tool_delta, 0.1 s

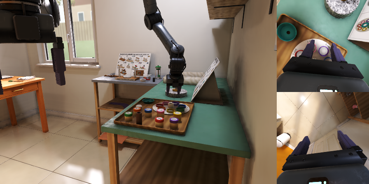R -205 68 340, 0 100 0, 76 0 65, 94. L 208 288 1076, 2 87 50, 100 0 -4, 55. Base. Camera 374, 0 26 97, 100 2 0

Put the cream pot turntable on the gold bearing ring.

R500500500 L462488485500500500496 B500500500
